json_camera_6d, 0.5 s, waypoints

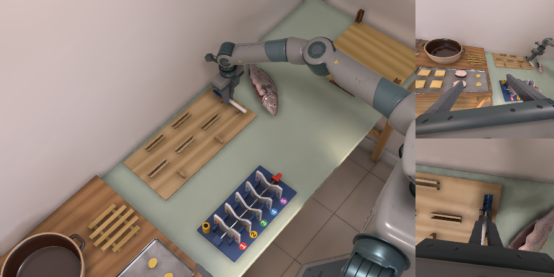R 80 -153 1993, 3 55 84, 69 -62 38, 12. L -64 391 1310, -38 -25 89, 64 -76 6, 128. Base. Camera 1619, -3 -55 -84
{"right": {"position": [0.080, -0.153, 1.993], "rotation": [-0.726, -0.562, 0.396, 0.686, -0.621, 0.379], "gripper": 0.012}, "left": {"position": [-0.064, 0.391, 1.310], "rotation": [-0.665, -0.596, -0.451, 0.644, -0.763, 0.058], "gripper": 0.128}, "base": [0.000, 0.000, 0.000]}

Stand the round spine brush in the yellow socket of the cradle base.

{"right": {"position": [0.070, -0.184, 1.894], "rotation": [-0.784, -0.531, 0.323, 0.619, -0.623, 0.479], "gripper": 0.000}, "left": {"position": [-0.064, 0.390, 1.310], "rotation": [-0.664, -0.596, -0.452, 0.645, -0.762, 0.059], "gripper": 0.128}, "base": [0.000, 0.000, 0.000]}
